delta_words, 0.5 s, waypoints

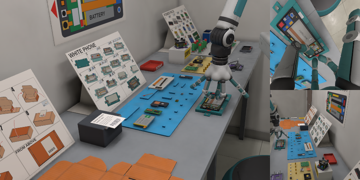R 301 520 1093, -4 100 2, -46 0 -89, 18, tips 0 -17 133, 113 -37 129, 10 13 133, -10 13 133, -112 -36 130. Base. Camera 576, -2 39 92, 100 6 0

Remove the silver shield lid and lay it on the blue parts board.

R down 44 away 1 cw 1 close 1t500500500i500500499m499499500r500500500l498499497 B500500500
